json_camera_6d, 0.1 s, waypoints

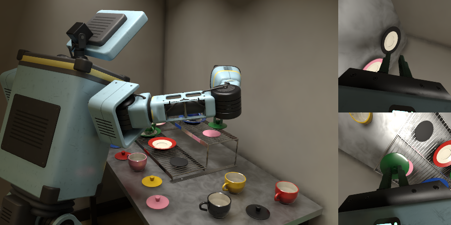R 216 34 1296, -3 95 31, -98 -9 18, 18. L -216 -67 1850, 39 39 83, 35 -90 25, 23. Base. Camera 666, 3 -95 -32
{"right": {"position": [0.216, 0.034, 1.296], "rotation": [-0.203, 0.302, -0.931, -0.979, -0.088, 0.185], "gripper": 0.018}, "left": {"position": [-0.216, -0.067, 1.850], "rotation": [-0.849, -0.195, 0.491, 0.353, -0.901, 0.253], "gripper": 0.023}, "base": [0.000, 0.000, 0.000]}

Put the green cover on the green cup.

{"right": {"position": [0.176, 0.008, 1.324], "rotation": [-0.202, 0.303, -0.931, -0.979, -0.096, 0.181], "gripper": 0.000}, "left": {"position": [-0.216, -0.067, 1.849], "rotation": [-0.849, -0.195, 0.491, 0.353, -0.901, 0.253], "gripper": 0.023}, "base": [0.000, 0.000, 0.001]}
